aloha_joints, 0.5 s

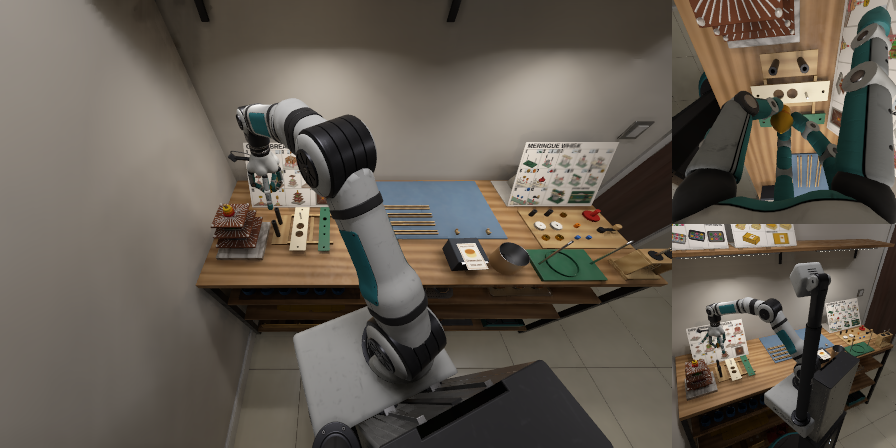R joints -15 34 76 3 69 93, 666 177 1128, 1 6 -100, 19 -98 -6, 15, tips 0 -15 146, 100 -33 140, 7 13 146, -10 14 146, -89 -29 145. Torso joints 746. Base. Camera 14 162 1685, 58 -22 -78, -35 -94 0
[-0.261, 0.594, 1.327, 0.060, 1.196, 1.615, 0.10, 0.000, -0.015, 0.146, 0.100, -0.033, 0.140, 0.007, 0.013, 0.146, -0.010, 0.014, 0.146, -0.089, -0.029, 0.145, 0.746, 0.000, 0.000, 0.000]

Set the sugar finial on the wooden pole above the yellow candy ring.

[-0.329, 0.606, 1.226, 0.046, 1.284, 1.959, 0.00, -0.001, -0.003, 0.139, 0.100, -0.033, 0.140, 0.003, 0.006, 0.142, -0.002, 0.002, 0.139, -0.089, -0.029, 0.145, 0.746, 0.000, 0.000, 0.000]
